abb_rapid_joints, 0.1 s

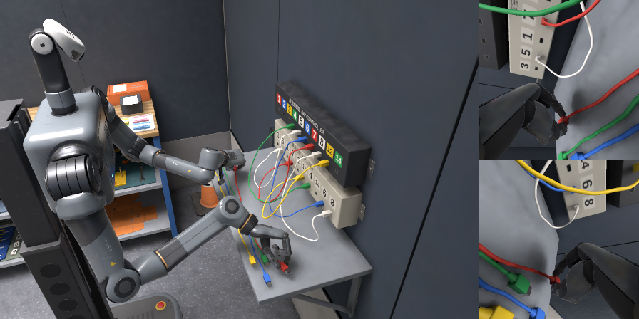R joints 3 18 -22 102 -37 -73 27, 559 -319 45, 9 -61 -78, 98 -10 19, 1, tips 15 34 123, 25 59 125, 6 44 69, -13 40 61. L joints 17 24 -45 97 -30 -91 45, 562 211 39, 7 61 -79, -97 -13 -19, 2, tips 16 -34 123, 25 -60 124, 6 -44 71, -13 -40 63. Torso joints 708. Base. Camera 275 -961 870, 21 81 -55, 96 -28 -4
T_ROB_R: MoveAbsJ [2.7,18.4,-21.7,101.7,-36.7,-72.5,27.4], vmax, fine, tool0;
T_ROB_R: g_MoveTo 1.2;
T_ROB_R: Set_thumb [14.8,33.6,123.1];
T_ROB_R: Set_index [24.6,59.0,124.8];
T_ROB_R: Set_middle [5.6,43.6,69.0];
T_ROB_R: Set_ring [-13.2,40.3,60.9];
T_ROB_L: MoveAbsJ [17.3,24.3,-44.7,97.2,-29.6,-90.7,45.4], vmax, fine, tool0;
T_ROB_L: g_MoveTo 1.6;
T_ROB_L: Set_thumb [16.0,-33.8,122.7];
T_ROB_L: Set_index [24.7,-59.8,124.3];
T_ROB_L: Set_middle [5.6,-44.0,71.3];
T_ROB_L: Set_ring [-13.2,-40.3,63.1];
Set_torso [707.5];
Set_base [0.0,0.0,0.0];

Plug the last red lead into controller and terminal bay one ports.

T_ROB_R: MoveAbsJ [-1.5,19.2,-24.3,113.8,-35.1,-74.9,20.5], vmax, fine, tool0;
T_ROB_R: g_MoveTo 0.0;
T_ROB_R: Set_thumb [18.5,47.6,118.6];
T_ROB_R: Set_index [23.6,44.5,119.0];
T_ROB_R: Set_middle [5.6,43.6,66.5];
T_ROB_R: Set_ring [-13.2,40.8,58.4];
T_ROB_L: MoveAbsJ [16.5,27.7,-43.9,105.9,-27.2,-89.9,39.4], vmax, fine, tool0;
T_ROB_L: g_MoveTo 0.0;
T_ROB_L: Set_thumb [18.8,-45.9,118.9];
T_ROB_L: Set_index [23.7,-47.7,119.7];
T_ROB_L: Set_middle [5.6,-43.9,69.1];
T_ROB_L: Set_ring [-13.2,-40.3,60.9];
Set_base [-0.1,0.0,0.0];
